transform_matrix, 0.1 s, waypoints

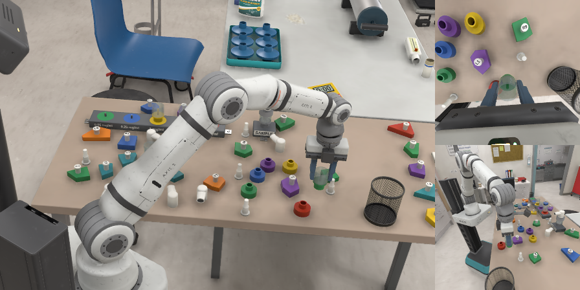R 630 -298 100, 1 0 -100, 48 -88 0, 40. Base. Camera -646 -695 1109, 70 41 -58, 54 -84 5
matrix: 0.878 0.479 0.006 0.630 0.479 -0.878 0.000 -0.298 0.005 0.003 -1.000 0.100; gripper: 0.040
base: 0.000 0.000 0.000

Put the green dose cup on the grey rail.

matrix: 0.878 0.478 0.003 0.628 0.478 -0.878 0.007 -0.268 0.006 -0.004 -1.000 0.117; gripper: 0.026
